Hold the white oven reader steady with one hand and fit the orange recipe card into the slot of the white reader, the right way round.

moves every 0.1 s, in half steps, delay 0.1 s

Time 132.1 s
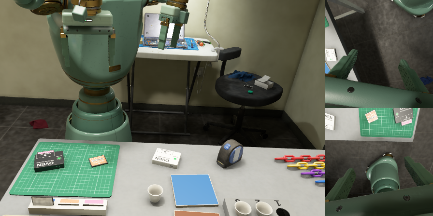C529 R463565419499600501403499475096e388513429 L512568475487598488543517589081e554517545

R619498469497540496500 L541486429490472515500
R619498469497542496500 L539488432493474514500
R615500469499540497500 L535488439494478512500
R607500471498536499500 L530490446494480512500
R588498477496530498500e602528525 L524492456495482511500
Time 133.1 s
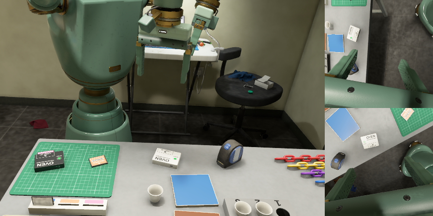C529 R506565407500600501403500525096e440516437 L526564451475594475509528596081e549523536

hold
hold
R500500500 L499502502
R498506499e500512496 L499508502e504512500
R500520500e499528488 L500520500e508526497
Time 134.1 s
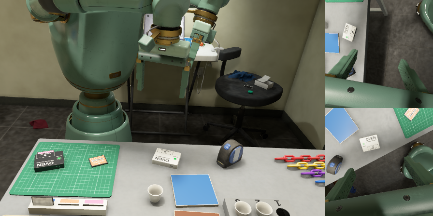C529 R506576407500600500403500525096e438527432 L526576450475594475509528596081e552533535

R501536503e496538482 L499536502502500501500e516538495
R500544500e495544479 L499544502e519546494
R501544498e493544478 L501544498e519546494
R499546502e496546478 L500546500e521546495
R498546504e494546477 L499546502e521548495
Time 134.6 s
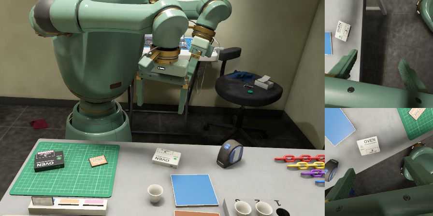C529 R507587407500600501403499525096e437537427 L526586450475594476509527596081e556544534

R499548502e496548478 L499548502e522548496
R498544499e495544479 L499544502e521546495
R497542501e497540480 L499542502e520542497
R499538502e496538482 L499540502e518540496
R499538502e497538483 L499538502e518536496
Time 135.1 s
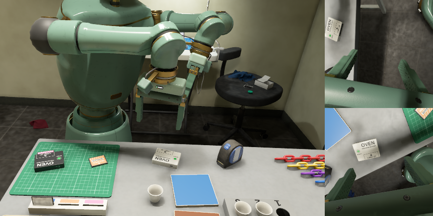C529 R506599407500600501403499525096e435549421 L526598450475594475509528596081e562556532

R499536502e497536483 L499536502e518536496
R496538503e496536482 L496536503e518536496
R499534502e495532484 L496534503e518534496
R498526504498500499500e497530485 L499528502498500499500e518530496
R498514504e496520489 L499516502e513518497
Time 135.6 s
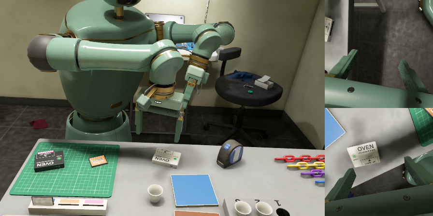C529 R506609407500600501403500525096e434558417 L526608451475594475509528596081e566565531

R496502503e497504496 L496504503e506506501
Le500496500
hold
hold
hold
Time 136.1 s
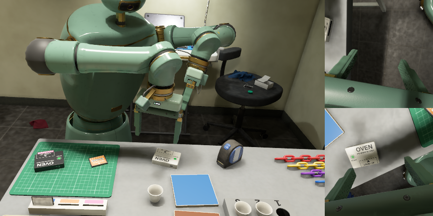C529 R506610407500600500403500525096e434560415 L526609451475593475509528595081e568567531

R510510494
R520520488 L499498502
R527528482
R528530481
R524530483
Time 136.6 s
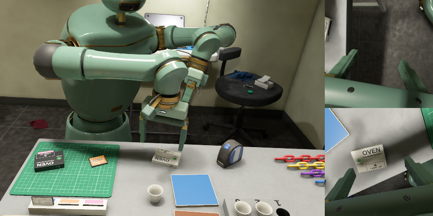C529 R510614404500600500403500525096e438563416 L526609451475593475509528595081e568567531

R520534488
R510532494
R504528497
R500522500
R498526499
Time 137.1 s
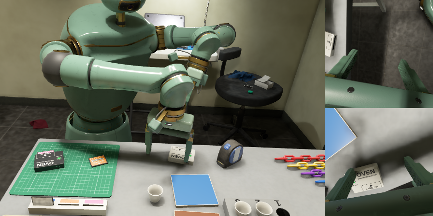C529 R514621402501600500403501525096e442568416 L526609451475593475509528595081e568567531

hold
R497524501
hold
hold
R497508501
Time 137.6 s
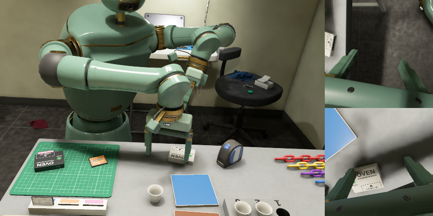C529 R514621402504600499403504525095e441568415 L526609451475593475509528595081e568567531

R499492502
R507480504
R518472509500498504500
R531478514499494502500
R540496518499494502500
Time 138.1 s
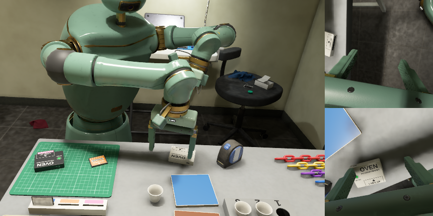C529 R517617403501600500403501524096e444566417 L526609451475593475509528595081e568567531

R539510515500494500500
R531518514500496500500
R519522507
R507526504500498500500
R500522500
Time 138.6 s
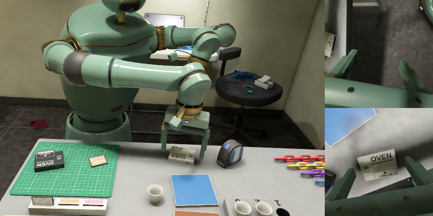C529 R525621406500600500402500520096e453568421 L526609451475593475509528595081e568567531

R497516501
hold
hold
hold
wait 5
R499498502500500500460
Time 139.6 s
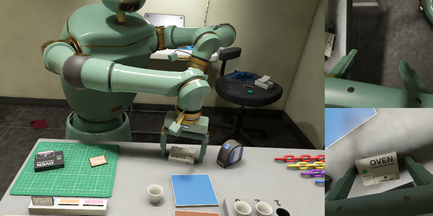C529 R524624406500600500402500520096e453570420 L526609451475593475509528595081e568567531

R499498502500500500460
R499498502500500500460
R499498502500500500490
R499496502500500500490
R499492502498500499490
R497488501498496499500
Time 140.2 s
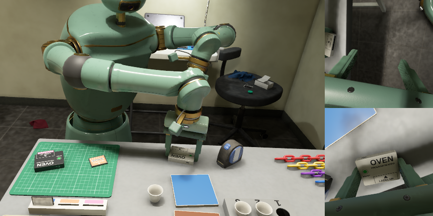C529 R524624406500600500402500520069e453570420 L526609451475593475509528595081e568567531

R497484501500488500500
R496486503500476500500
R496492503500462500500
R494496504500450500500
R494498504502440501500
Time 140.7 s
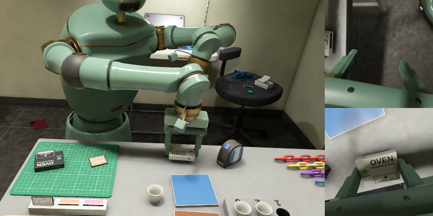C529 R524621406500600500400500498069e452570420 L526609451475593475509528595081e568567531

R494498504500436500500
R494498504500436500500
R493500505500438500500
R493502505500444500500
R495504502499456502500
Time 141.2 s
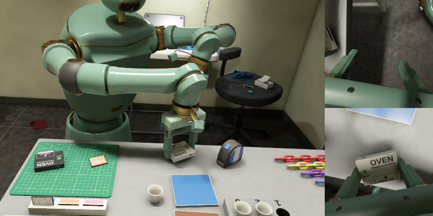C529 R522621407500600500417500445069e451574418 L526609451475593475509528595081e568567531

R496506503500468500500
R498508504500480500500
R497506501
R497506501
R500504500
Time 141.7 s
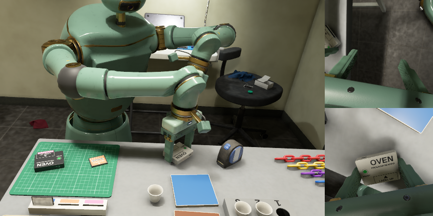C529 R522623407500600500430500429069e450576418 L526609451475593475509528595081e568567531

R499502502
hold
hold
hold
R500498500500500500519
hold
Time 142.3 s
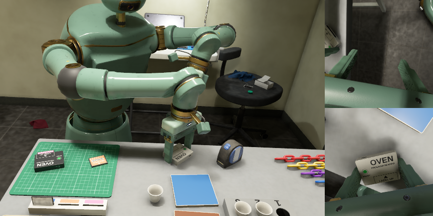C529 R522624407500600500430500429069e450577417 L526609451475593475509528595081e568567531

hold
hold
R499486502
R499464502
R493434501500502500500 L498496490498494504500
R482410500500508500500 L498490472497480514500
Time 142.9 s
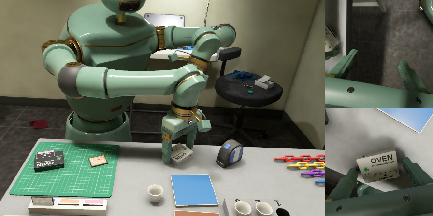C529 R522621407500600500430500429088e450575418 L526609451475593475509528595081e568567531

R454416494500514500500 L497484453496468525500
R415442491500518500500 L498480438496458534500
R384472486500520500500 L498482429496454538500
R371490484502520501500 L498490425497452541500
R370502486502520501500 L500500424500454545500
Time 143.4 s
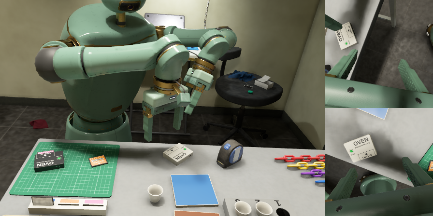C529 R506604405501600499422500438088e435564414 L525606438463586464475528593081e566570527

R372514487502520501500 L500510426501456546500
R380528488501520503500 L499516432502460544500
R393542490501518503500 L499518441502464541500
R414544492501514503500 L500518451502474532500
R432540492 L501518458502482523500
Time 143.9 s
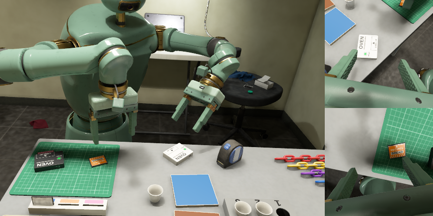C529 R475609401501600499412500452088e404568412 L525609420449570449435508576081e562579519

R455528495502502501500 L500514469500490513500
R478514500 L501506485499494506500
L501500498
hold
hold
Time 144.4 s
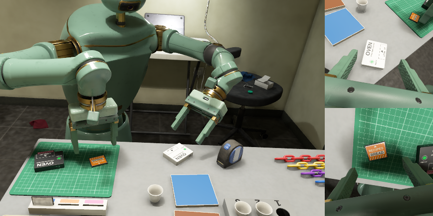C529 R465616400500600500411500455088e394572413 L526612414446564445428500570081e559583516

hold
hold
L499496502
hold
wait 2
R500512500500502500474 L503512499
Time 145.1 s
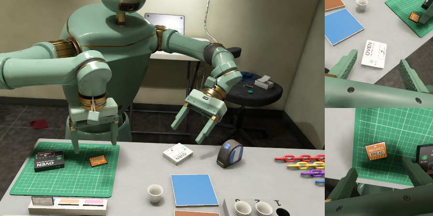C529 R465616400500600500411500455088e395572413 L526612414446564445428500570081e559583516

R499526497 L507524499
R499530497 L507534499
R500526500 L506536501
R499520502 L504532502
R499514502 L502528501
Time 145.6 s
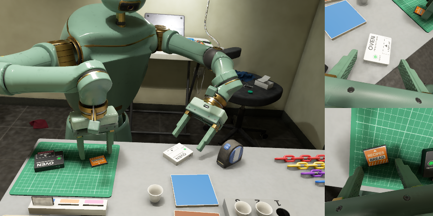C529 R466622400500600500410500456062e394575413 L527619413446564445428500570081e559587516

R500506500 L500520500
L499514502
L499506502
hold
hold
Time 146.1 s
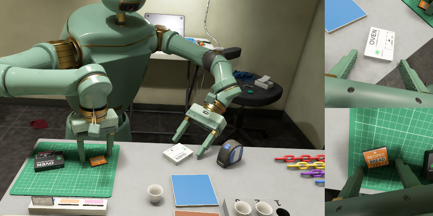C529 R466623399500600500410500456062e394576412 L527624413446564445428500570081e559590516

R499498502500500500460 L500498500500500500460
R499500502500500500460 L500498500500500500460
R499500502500500500460 L499498502500500500460
R497498501500500500460 L499498502500500500490
R499496502500500500490 L499498502500500500490
R505484503500498500490 L499498502500500500490
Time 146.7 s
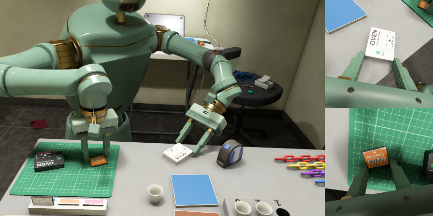C529 R465623399500600500410500456042e394576412 L527624413446564445428500570054e559590516

R512470506500496500490
R524464514498492499500
R539466524498488499500
R555478533500484500500
R568488539500482500500
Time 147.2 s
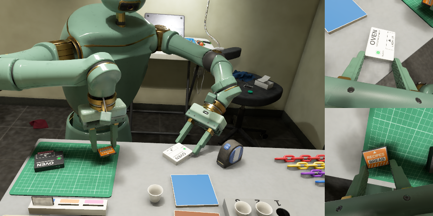C529 R472616403500600500413500450042e399572412 L527624413446564445428500570054e559590516

R571498541500482500500
R573500542500482500500
R573500542501482498500
R571500541501482498500
R566502538499482497500
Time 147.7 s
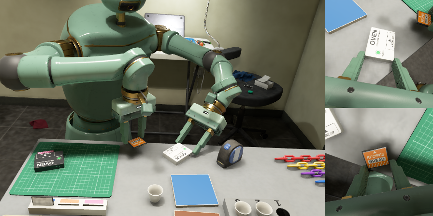C529 R491616414499600500423500436042e417569411 L527624413446564445428500570054e559590516

R562504533499484497500
R553508524498490499500
R541514516500494500500
R526518506
R515518497
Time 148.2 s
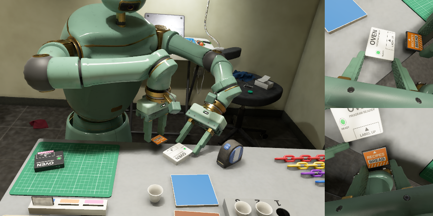C529 R505619420499600500430500429042e432570412 L527624413446564445428500570054e559590516

R505512496
hold
hold
hold
R503500495
R506502492
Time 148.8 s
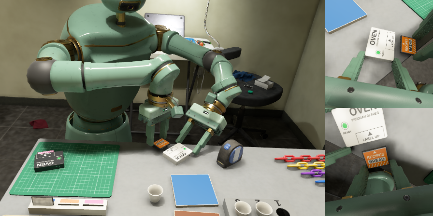C529 R506621419500600500430500429042e434572412 L527624413446564445428500570054e559590516

R506504492
R505504494
R505502496500498500500
R504500497
R504498497
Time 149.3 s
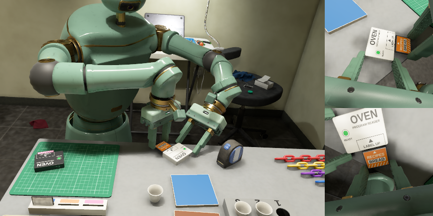C529 R508622417500600500430500428042e435573413 L527624413446564445428500570054e559590516

R504498497
R504498497
R502498496
hold
R500498500
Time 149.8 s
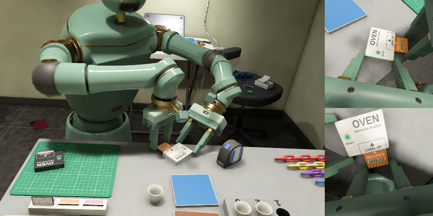C529 R509622416500600500430500428042e436573413 L527624413446564445428500570054e559590516

hold
hold
R504498497
R507498495
R509498491
R509498491
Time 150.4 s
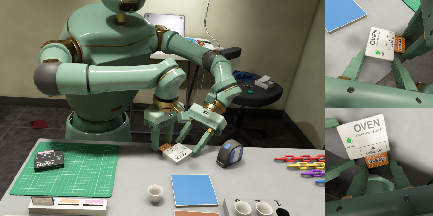C529 R510622415500600500430500428042e437573413 L527624413446564445428500570054e559590516

R508498493 L497498501500502500500
R505498494 L496498503500504500500
R505498494 L493498505500506500500
R506498492 L490498506
R509498491 L489498508500508500500
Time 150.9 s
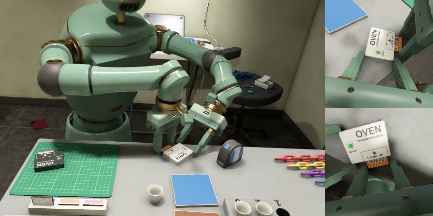C529 R512622414499600501431500428042e439574414 L528624413446564445428500570054e559590516

R509496491 L487500509500510500500
R509496491 L484500510502510501500
R509496491 L484500510502510501500
hold
L486500506
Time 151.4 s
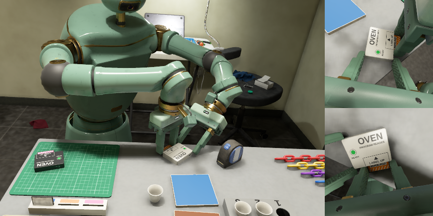C529 R513622412499600501431500428042e441574414 L528623414446564446430501571054e559590516

R501498498 L489500504502504501500
R496498503 L493500501502500501500
R495498504 L496500500502498501500
R495496506 L499498497500496500500
R495496506
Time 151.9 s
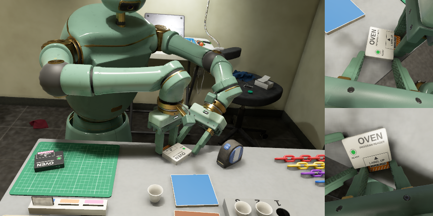C529 R513622412500600500431500428042e440574414 L527624414445564447430500571054e559590516

hold
hold
L503500499500496500500
hold
hold
R501498503500502500510 L500500500500498500510
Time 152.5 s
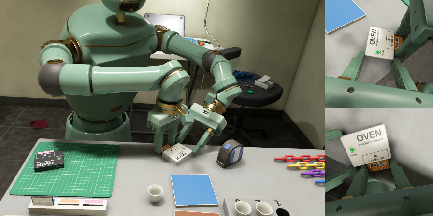C529 R512622413500600500430500428042e440574414 L527623414446564446429500571054e559590516

R501498503500502500505 L500498500500498500509
hold
R497498501 L498498499
hold
R492500507501498498500
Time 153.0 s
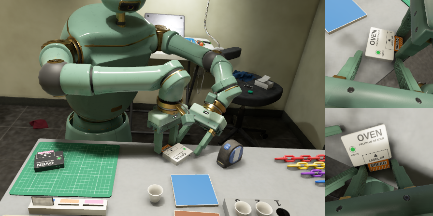C529 R512622413499600500430500429047e440573414 L527624413446564445429500570063e559590516

R485502512501496498500
R481502515500496500500
R483502512
R489500508500498500500 L495498497500498500500
L489498495500496500500
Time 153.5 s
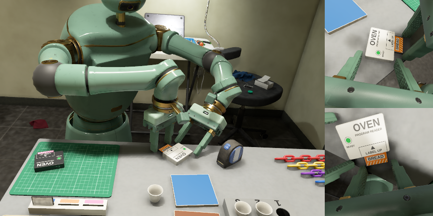C529 R509623415500600500432500427047e436574413 L527624413446564445428500570063e559590516

L488498494498496499500
L492500494498496499500
L495500497500496500500
hold
hold
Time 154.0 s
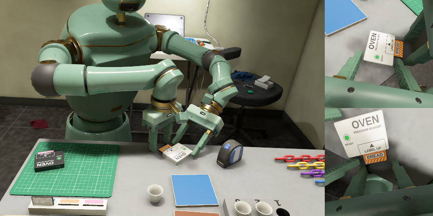C529 R509623416500600500432500427047e436574413 L525624412448564443426500567063e558590515

hold
R499500502498500499475 L500498500500500500460
R498500504 L500498500500500500460
R498500504500500500500 L497498501500500500460
R499498502 L497498501500500500490
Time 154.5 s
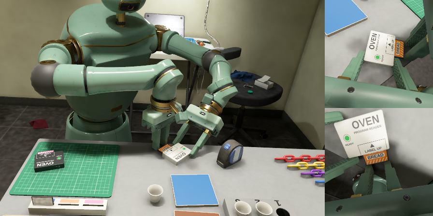C529 R508623416500600500432500427022e436574413 L525624411448564443426500567054e558590515

R503498499 L499498502500500500490
R506498496 L499498502500500500490
R507498495 L498498504500502500500
R505498494 L495498504500504500500
R505498494 L493498505
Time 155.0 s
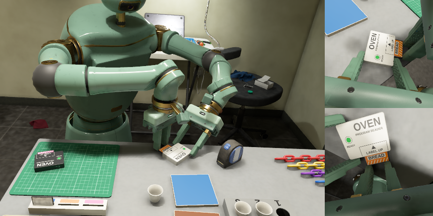C529 R509623415500600500432500427022e437574413 L525624412449564443426500567054e558590515

R506498492 L490498506500506500500
R506498492 L489498508500508500500
R507498490 L487498509502510501500
R507498490 L484500510
R507498490 L484500510501510503500
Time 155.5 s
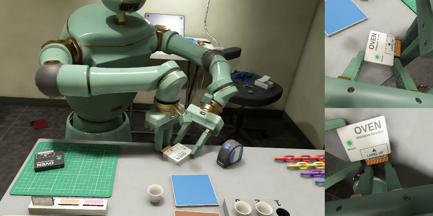C529 R510623414499600501432501426023e438574413 L526624412449564443426501568054e558590515

L481500511
hold
R503498495 L485500508504506502500
R498498499 L488500505504502502500
R496498503 L492500503
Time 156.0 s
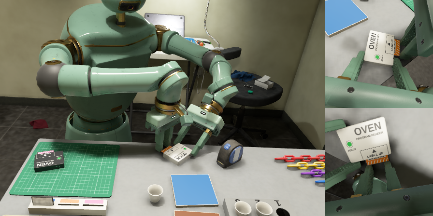C529 R511623414499600502433500426022e439574413 L526624412449564443426501567054e558590515

R495498504 L495500502502500501500
hold
hold
L500498500
hold
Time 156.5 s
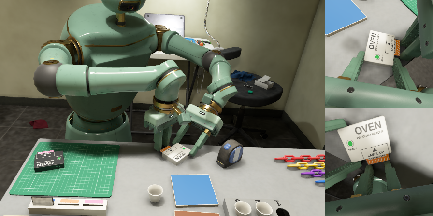C529 R510623415500600500432500427022e437574413 L525624412448564443426500567054e558590515

hold
L499498502500500500511
hold
hold
hold
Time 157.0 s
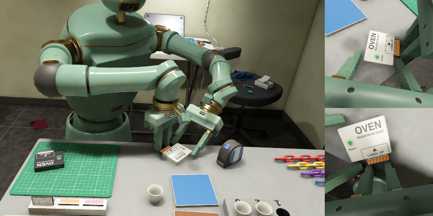C529 R510623415500600500432500427022e437574413 L525624412448564444426499567065e558590515

L501496503
L511484514
L522468531e529476531
L534454553
L541448570
L542448577
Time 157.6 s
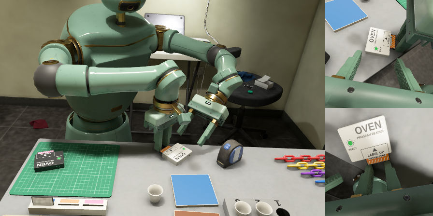C529 R510623415500600500432500427022e437574413 L530617419448564443426500567065e564586521

L539450578
L534456571
L527464557
L515478532
hold
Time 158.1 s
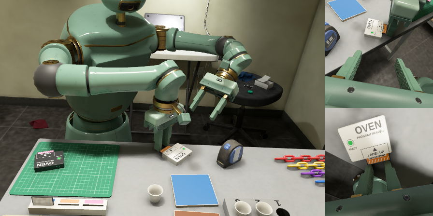C529 R510623415500600500432500427022e437574413 L540606436449564443426500567065e574581538

hold
hold
R497498501500500500540
R497498501500500500540
R499498502500500500540 L499500502
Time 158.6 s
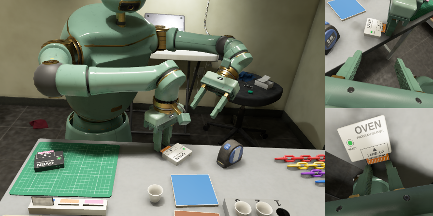C529 R510623415500600500432500427043e437574413 L540606437448564443426500567065e575580539

R499498502500500500538
hold
hold
R503500499
R512498495500498500500
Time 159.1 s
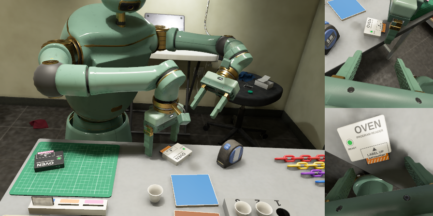C529 R510623415500600500432500427096e437574413 L540606437448564443426500567065e575580539

R522498489500496500500
R529498483500496500500
R531500480498496499500
R528500481498498499500
R523500480
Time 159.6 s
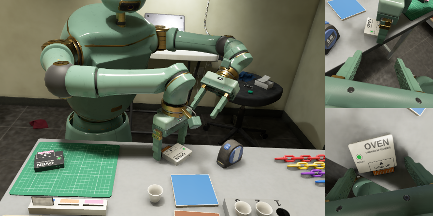C529 R516623411500600500434500425096e443575415 L540606437448564443426500567065e575580539

R519498485
R514498489
R509498496
hold
hold
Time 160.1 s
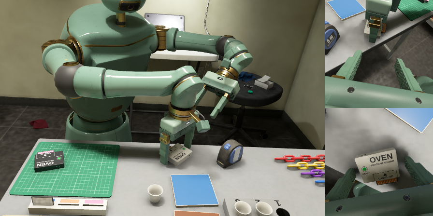C529 R520623408500600500434500425096e448575417 L540606437448564443426500567065e575580539

hold
R497498501500500500460
R497498501500500500460
R500498500500500500460
R500498500500500500460
R499498502500500500490
